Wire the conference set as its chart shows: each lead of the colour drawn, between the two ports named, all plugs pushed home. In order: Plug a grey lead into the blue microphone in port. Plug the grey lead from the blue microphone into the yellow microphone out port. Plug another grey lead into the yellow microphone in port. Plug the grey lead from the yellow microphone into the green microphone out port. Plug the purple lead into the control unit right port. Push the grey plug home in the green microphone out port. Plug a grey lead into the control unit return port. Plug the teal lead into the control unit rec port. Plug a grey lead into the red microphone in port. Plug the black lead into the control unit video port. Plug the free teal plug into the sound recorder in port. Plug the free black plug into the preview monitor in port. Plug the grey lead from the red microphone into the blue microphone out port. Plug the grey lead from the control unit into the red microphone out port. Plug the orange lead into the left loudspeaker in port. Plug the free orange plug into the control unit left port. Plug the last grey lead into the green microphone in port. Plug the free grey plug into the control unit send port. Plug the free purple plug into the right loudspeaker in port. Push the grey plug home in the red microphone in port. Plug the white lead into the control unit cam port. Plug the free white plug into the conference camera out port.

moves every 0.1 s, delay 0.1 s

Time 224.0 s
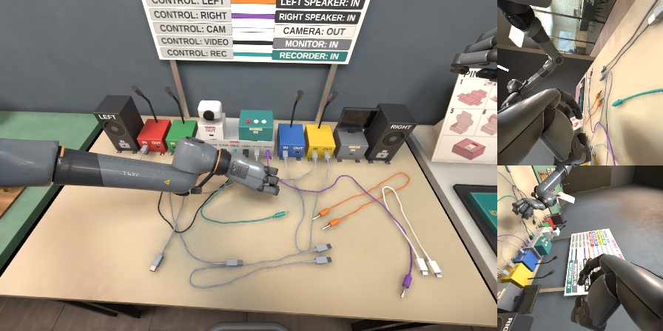C550 R602549348504568573409473530008t517529607i525564608m506544575r487541566e619583249 L515624336562568540429526566013t517475608i526435609m506457574r487460567e401554297 E500550

L512510483502518501500t501496498i500505498m500500499r500500498
L512514483502518502500t500501500i500501500m500500501r500499500
L511521485502515501500t500497499i500503499m500500499r500500499
L509525488501511501500t499500501i500497501m500500501r500500501
L505523492500506501500t500499501
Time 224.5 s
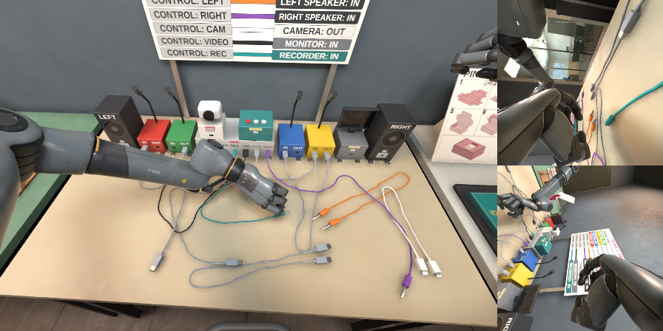C550 R602550348504568573409473530008t517529607i525564608m506544575r487541566e619583249 L521633327570568522452522585009t517472607i525438608m506457574r487459566e412554304 E500550

L503516495500503500500
L501510497
hold
L500501500
hold
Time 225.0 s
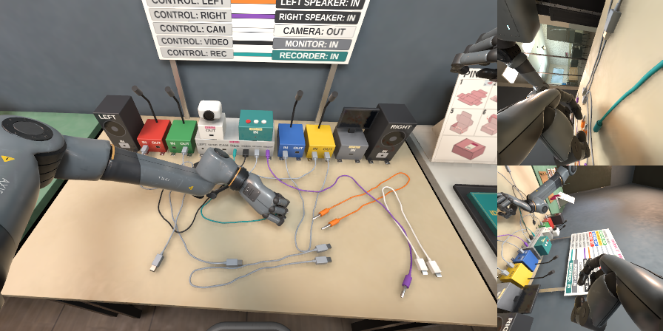C550 R602549348504568573408473530008t517529607i525564608m506544575r487541566e619583249 L522639325571568518456522587010t517472608i526435609m506457575r487460567e417559306 E500550

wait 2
L502506499
L504513498
L504517497
L503516499
L502513499
